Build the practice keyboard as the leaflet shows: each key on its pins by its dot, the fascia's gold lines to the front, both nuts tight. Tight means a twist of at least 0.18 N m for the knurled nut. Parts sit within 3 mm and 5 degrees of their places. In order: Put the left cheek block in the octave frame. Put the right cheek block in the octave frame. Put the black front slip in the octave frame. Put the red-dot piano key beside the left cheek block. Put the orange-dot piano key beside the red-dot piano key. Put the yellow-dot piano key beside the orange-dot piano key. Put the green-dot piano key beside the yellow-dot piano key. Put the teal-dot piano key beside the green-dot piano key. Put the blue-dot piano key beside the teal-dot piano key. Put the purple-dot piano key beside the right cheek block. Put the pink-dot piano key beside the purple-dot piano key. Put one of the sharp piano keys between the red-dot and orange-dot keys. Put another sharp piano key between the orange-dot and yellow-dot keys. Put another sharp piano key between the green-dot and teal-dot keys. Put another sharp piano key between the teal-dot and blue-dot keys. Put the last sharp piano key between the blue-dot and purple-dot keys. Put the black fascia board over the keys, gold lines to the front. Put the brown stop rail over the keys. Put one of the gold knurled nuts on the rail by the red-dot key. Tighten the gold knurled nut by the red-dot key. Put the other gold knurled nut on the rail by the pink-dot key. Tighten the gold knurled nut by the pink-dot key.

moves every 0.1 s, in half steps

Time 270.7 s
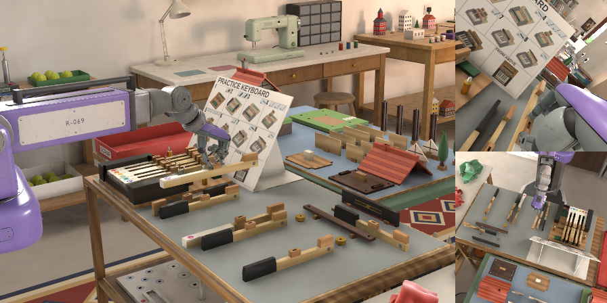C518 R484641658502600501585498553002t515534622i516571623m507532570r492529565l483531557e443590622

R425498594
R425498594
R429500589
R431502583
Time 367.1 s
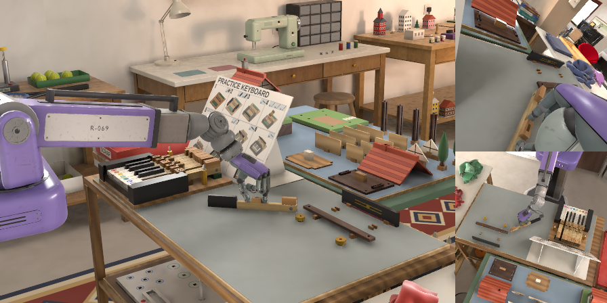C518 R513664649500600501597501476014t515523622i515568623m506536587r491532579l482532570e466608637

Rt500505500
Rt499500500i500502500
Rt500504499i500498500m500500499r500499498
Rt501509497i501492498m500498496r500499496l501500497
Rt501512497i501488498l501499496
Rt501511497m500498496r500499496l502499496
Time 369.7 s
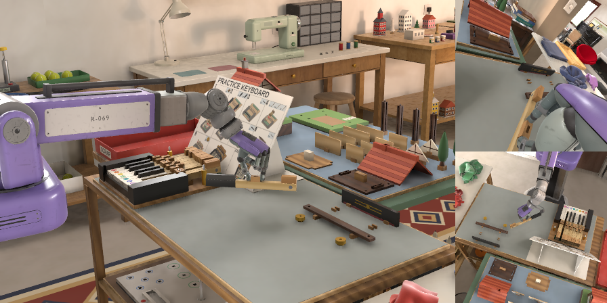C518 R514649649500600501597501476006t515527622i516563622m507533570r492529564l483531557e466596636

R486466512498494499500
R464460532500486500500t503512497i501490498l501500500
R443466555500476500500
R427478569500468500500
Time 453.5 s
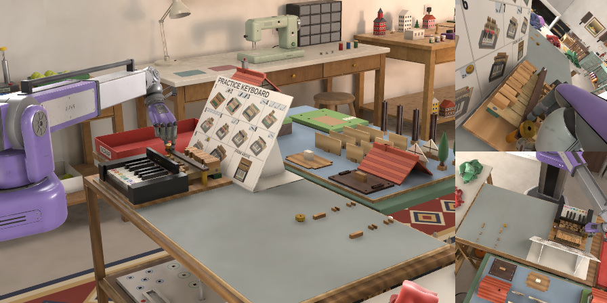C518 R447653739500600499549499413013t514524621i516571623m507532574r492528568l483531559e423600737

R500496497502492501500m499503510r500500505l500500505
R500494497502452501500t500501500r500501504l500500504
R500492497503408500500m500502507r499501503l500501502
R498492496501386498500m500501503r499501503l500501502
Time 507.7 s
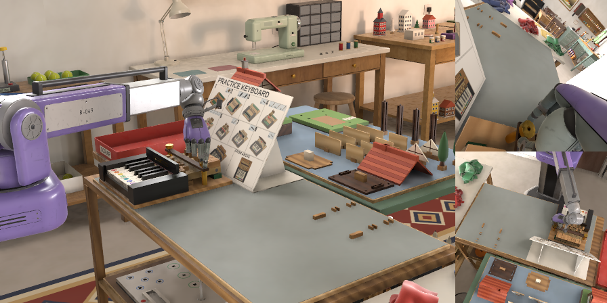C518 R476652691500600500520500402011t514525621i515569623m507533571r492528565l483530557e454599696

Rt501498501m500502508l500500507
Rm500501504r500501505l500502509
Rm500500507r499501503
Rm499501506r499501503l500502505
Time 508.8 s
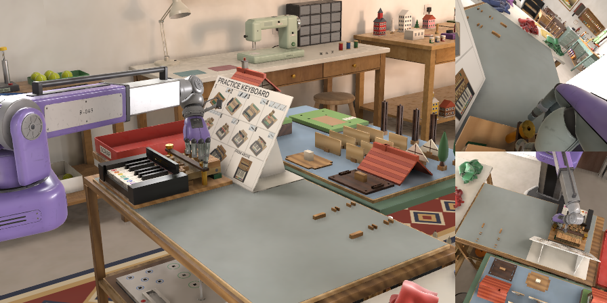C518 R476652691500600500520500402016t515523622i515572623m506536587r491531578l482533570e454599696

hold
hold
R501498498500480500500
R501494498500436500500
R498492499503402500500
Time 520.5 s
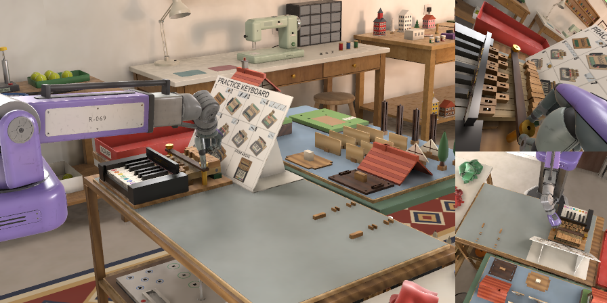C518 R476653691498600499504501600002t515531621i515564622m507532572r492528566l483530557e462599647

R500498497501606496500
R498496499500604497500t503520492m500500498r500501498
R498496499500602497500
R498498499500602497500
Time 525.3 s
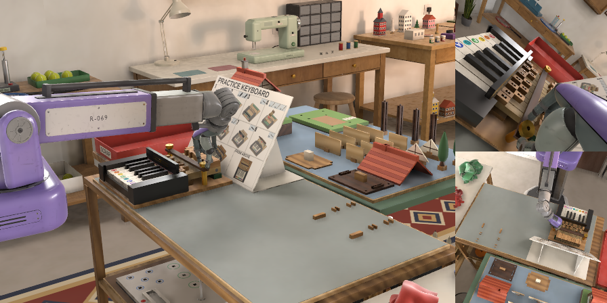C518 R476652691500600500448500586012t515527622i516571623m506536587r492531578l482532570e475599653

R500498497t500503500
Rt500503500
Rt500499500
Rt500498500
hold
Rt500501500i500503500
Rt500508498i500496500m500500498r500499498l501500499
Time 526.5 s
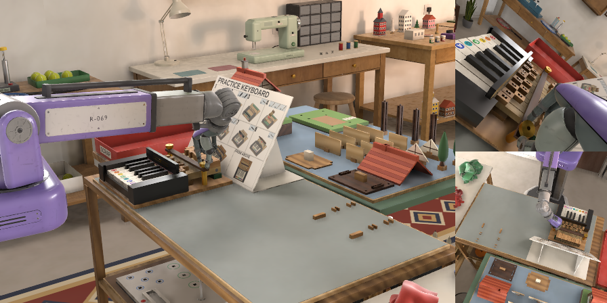C518 R476652691499600500448499585010t515527622i515569623m506536587r491532579l481533571e475599653

Rt500499500i500498500
hold
Ri500497500
Ri500497500
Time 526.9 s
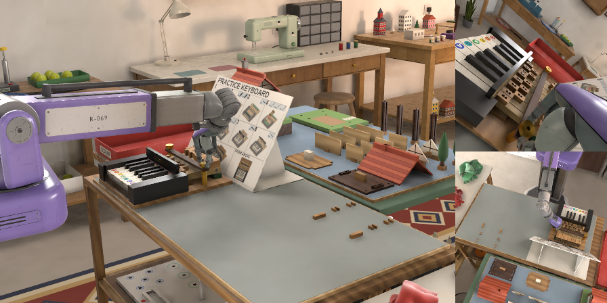C518 R476652691499600500448499585010t515527622i515567623m506536587r491532578l482532570e475599653

hold
Rt501507498i501494499m500500499r500499498l501500500
Rt501516496i502485497m500498496r500499496l501499497
Rt502519494i503482495l502499496
R500498497500502500500i503482495m500498496r500499496
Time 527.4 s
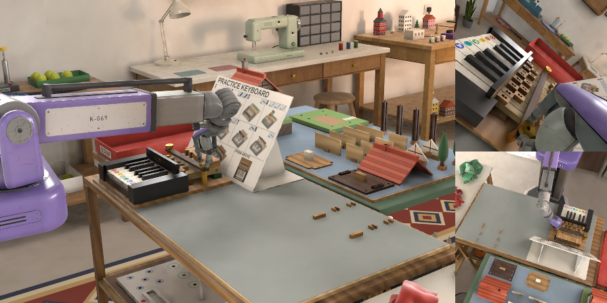C518 R476653691499600500448499585005t515530621i515565623m506535584r491531576l482531568e475599653

R500498497500518500500t501518494i503480495m500498496r500499496l502500496
R500498497500538500500m500498496r500499496l501499496
R500498497500562500500t502518494i503481495m500499496r500499496l501499496
R500498497498582499500t504519493i503481494m500499496r500499496l501499496
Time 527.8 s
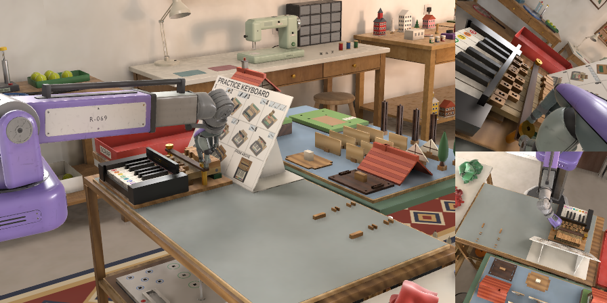C518 R476653691499600500472500596003t514530621i516563622m506533579r491530572l483530563e469599649

R500498497500592497500t504522492i503479494m500499496r500499496l501500496
R500498497501592498500m500499496r500499496
R500496497501576498500m500499496r500499496
R500496497501558498500t505521492m500500496r500500496l500501498
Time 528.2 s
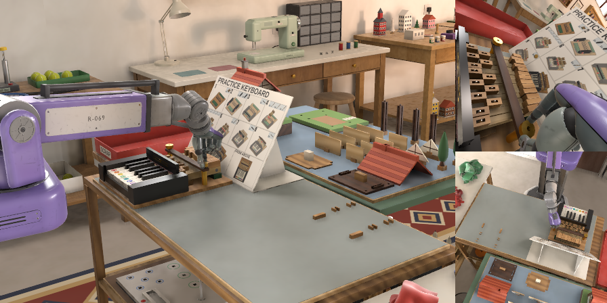C518 R476652691499600500535501594002t514530621i516564622m507532575r492528568l484530559e453599646

R500498497501532498500
hold
R500496497500502497500m500500497r500500497
hold
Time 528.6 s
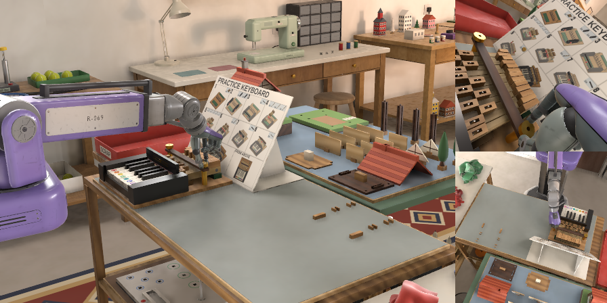C518 R477652691500600500548500588003t514530622i516563622m507532572r492529566l483531557e450599646

hold
R500498497
hold
hold
R498498496
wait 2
R498498496500510500500
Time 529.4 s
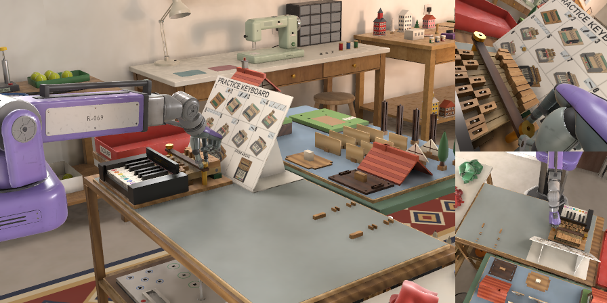C518 R476653691500600500549500587003t514530622i516563622m507532570r492529565l483531556e449599646

R498498496500522500500t507531485i506470488m500500501
R500498497500526500500t507534483i507466486
R500498497500526500500i507465485
R498498499500526500500t506534483m500500499
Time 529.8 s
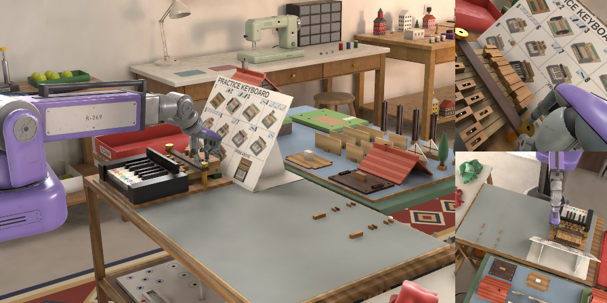C518 R476653691500600500564500577002t515531621i516564622m507532571r492529565l483531556e446599648

R498498499500526500500
R500498497500526500500
R500498497500526500500
R500498497498526499500
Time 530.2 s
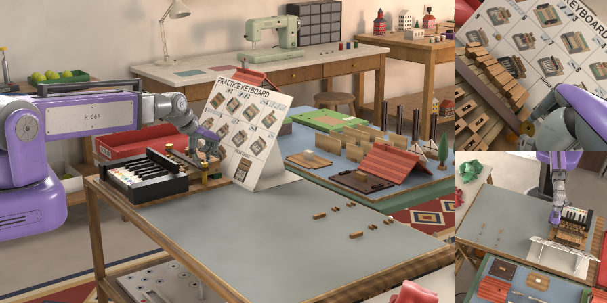C518 R476653691500600500578500563002t515531621i516563622m507532570r492529565l483531556e442599650

R500498497498526499500
R498498499500526500500
R500498497500526500500
R500498497500524500500
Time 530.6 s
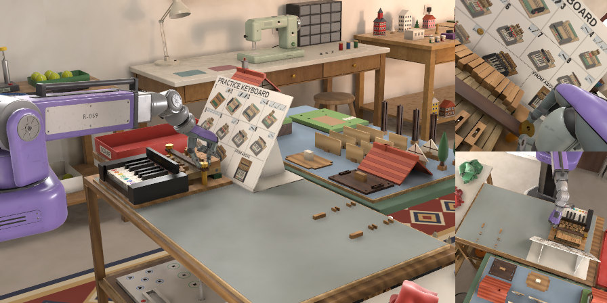C518 R476653691500600500588500547002t515531621i516563622m507532570r492529565l483531556e439599654

R498498499500524500500
R500498497500526500500
R500498497500526500500
R498498499500526500500
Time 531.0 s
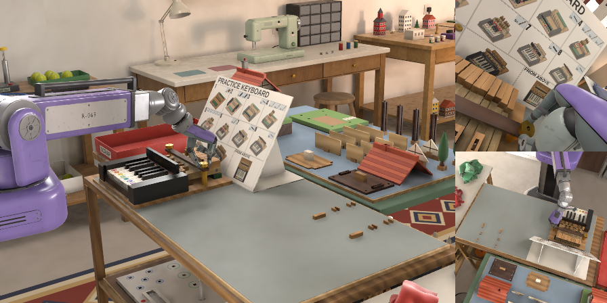C518 R476653691500600500596500529002t515531621i516563622m507532570r492529565l483531556e437599658

R498498499500526500500
R500498497498526499500t508534482r500500498
R500498497498526499500
R498498499500526500500
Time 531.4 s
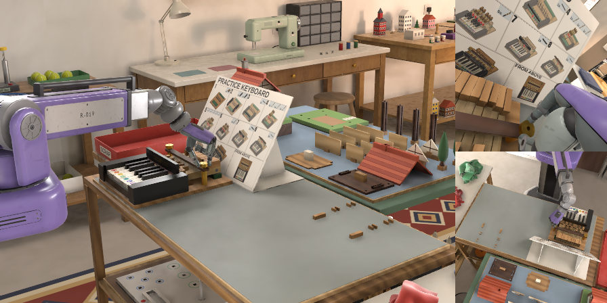C518 R476653691500600500599500510002t515531621i516563622m507532570r492528564l483531556e436599662

R498498499500526500500
R500498497500524500500
R500498497500524500500
R498498499499526502500
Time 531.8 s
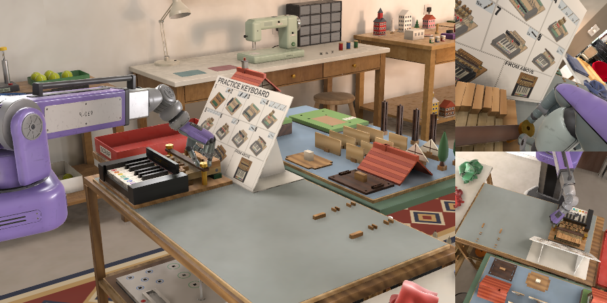C518 R476653691500600500600500492002t515531621i516563622m507532570r492528564l483531556e435599667

R498498499499526502500
R498498499500526500500
R500498497500526500500
R500498497500526500500
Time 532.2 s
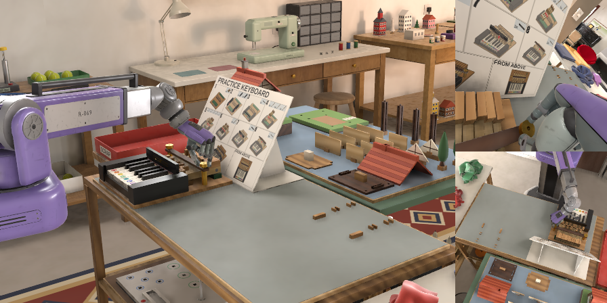C518 R476653691500600500596500473002t514531621i516563622m507532570r492528564l483531556e436599672

R500498497500526500500
R498498499500526500500
R498498499500526500500
R500498497500526500500
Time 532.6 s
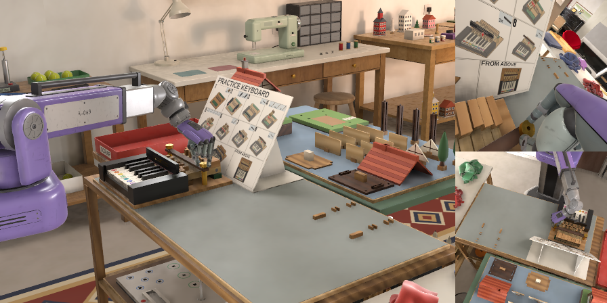C518 R476653691500600500589500455001t513531621i516563622m507532570r492528564l483531556e437599677

R500498497499526502500
R500498497499520502500
R500498497500512500500t511534482
R500498497500510500500
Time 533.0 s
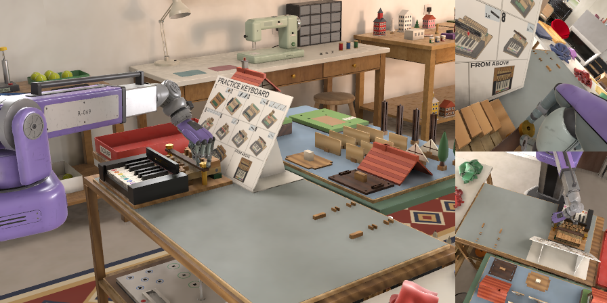C518 R476653691500600500583500444001t513531621i516563622m507532570r492528564l483531556e439599681

R500498497500510500500
R498498499500510500500
R498498499500508500500
R500498497500508500500i506466486
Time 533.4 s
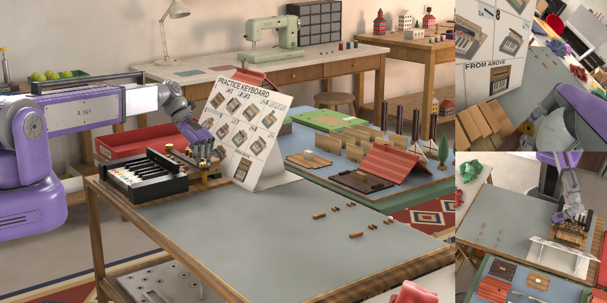C518 R476653691500600500580500440001t513531621i516563622m507532570r492528564l483531556e440599683

R500498497500510500500
R500498497500510500500
R501498498502510501500
R500498497502510501500t513534482
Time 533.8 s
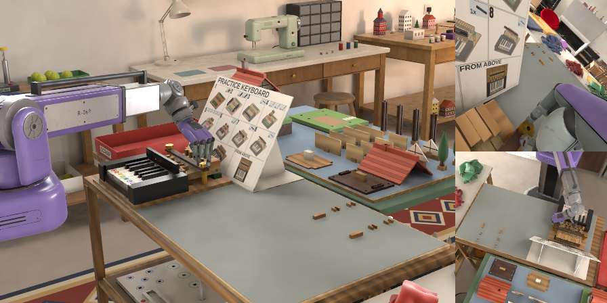C518 R476653691500600500575500434001t512531621i517563622m507532570r492528564l483531556e441599684

R498498499500510500500
R498498499500516500500
R501498498500522500500
R501498498500516500500
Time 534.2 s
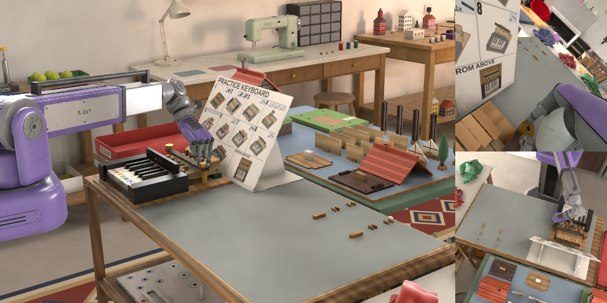C518 R476653691500600500567500426001t513531621i517563622m507532570r492528564l483531556e442599687

hold
hold
Rt513535481i506466486
hold
hold
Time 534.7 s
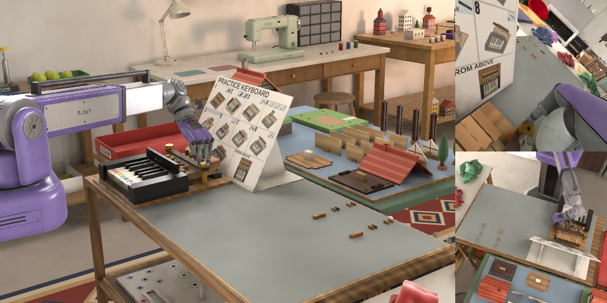C518 R476653691500600500567500426001t514531621i516563622m507532570r492528564l483531556e443600687

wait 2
Rt507519493i502482495r500500499
Rt499500500i500501500r500499500l501500500
Rt500499500r499500500l500500499
Rr500500499l499500500
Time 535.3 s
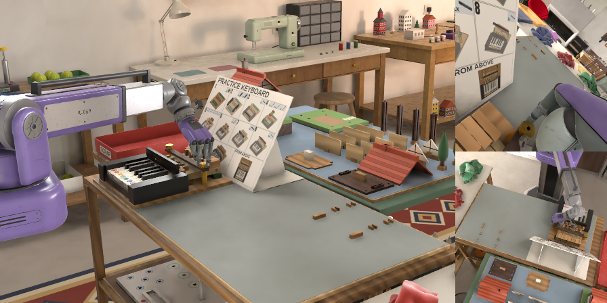C518 R476653691500600500567500425004t513529622i515565623m507532570r492528565l483531556e443599687

Rt501500499i499500500r500501500l500500501
R500498500t501500499i500501500l500500501
Rt501496499i499504500m500500501r500500501l501500501
Rt502492500i500509500m500500503r500501505l500499505
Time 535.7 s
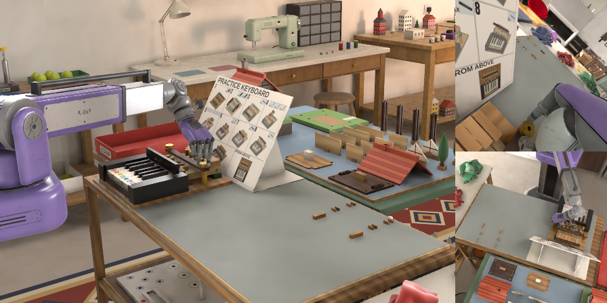C518 R476653691500600500566500425007t513528621i515567623m507532570r492529565l483531556e443599688

R500498497m500502510r500501506l500500509
Rt501496501i500504500m500501507l500501510
Rm500503511r500501503l500501507
Rr499501503l500501504
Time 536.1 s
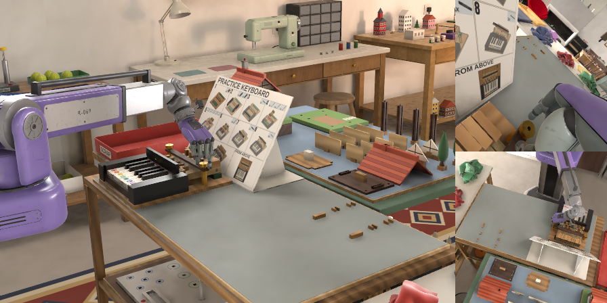C518 R476653691500600500566500425018t515521622i515574623m507534581r492530573l482531566e443599688

Rm499502507r499501503
Rr499501503l500501502
R500486497m500501503r500501503l500501502
R500466497l500501502
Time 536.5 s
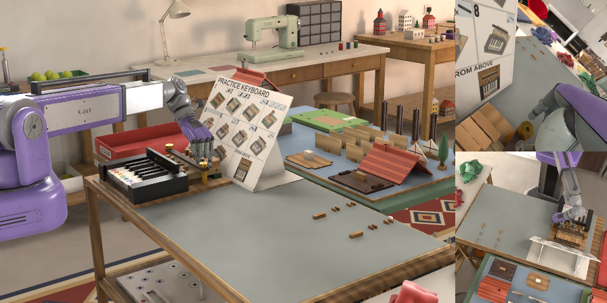C518 R476651691500600500566500425018t515521622i515574623m506536586r491531577l482532568e443599687

R498446496500492500500t500497500i500503500m500501501
R492432494500474500500t500494500i500506500r500500501l501500502
R489430491500458500500i500506500
R486444489500450500500
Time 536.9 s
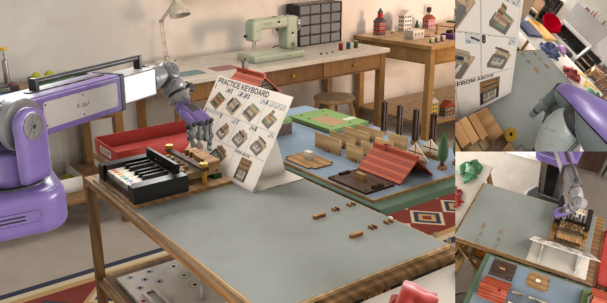C518 R475637690500600500581500441026t515516622i515579623m506536587r491532578l482532570e439588683

R486458489500446500500l500500501
R486462489500444500500
R486462489501444498500
R486464489503446500500
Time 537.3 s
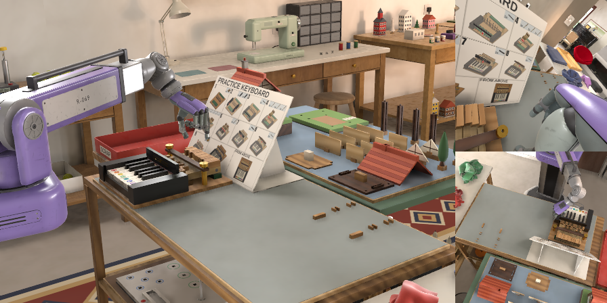C518 R472629688500600500598500479028t515515622i515580623m506536587r491532578l482532570e432581670

R489468488502452501500
R492474491500464500500
R494484495501478498500
hold
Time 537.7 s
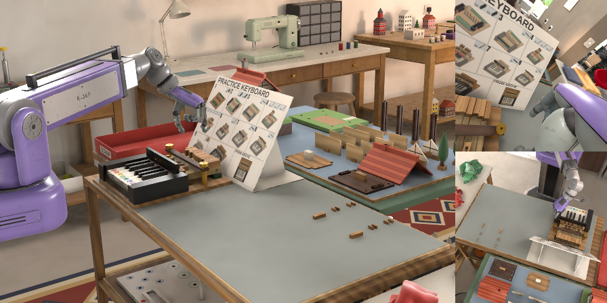C518 R470625687500600500600500502028t515515622i515580623m506536587r491532578l482532570e430577661

hold
hold
hold
hold
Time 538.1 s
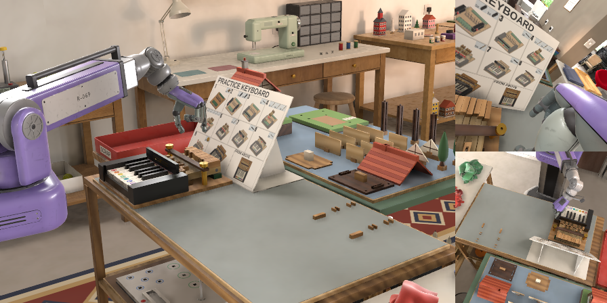C518 R470625687500600500600500502028t515515622i515580623m506536587r491532578l482532570e430577661

R500498497
hold
hold
hold
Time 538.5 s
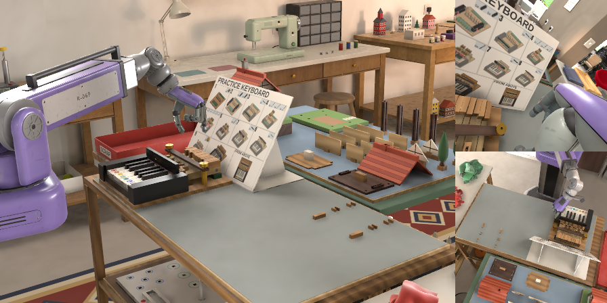C518 R470625687500600500600500502028t515515622i515580623m506536587r491532578l482532570e430577661

done
